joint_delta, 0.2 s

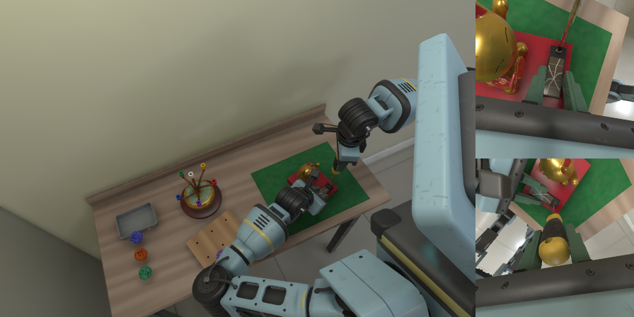R joints 119 8 -85 98 -86 96 -150, 425 34 980, 0 -1 -100, 87 -49 0, 33. L joints 72 52 -71 124 -115 45 -11, 415 80 826, 20 -69 -70, -97 -26 -1, 25. Torso joints 407. Base. Camera 86 445 1769, 51 -15 -84, -38 -92 -7

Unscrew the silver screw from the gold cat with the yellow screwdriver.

R503501495495512494629482 L495498497494499496496495 T503
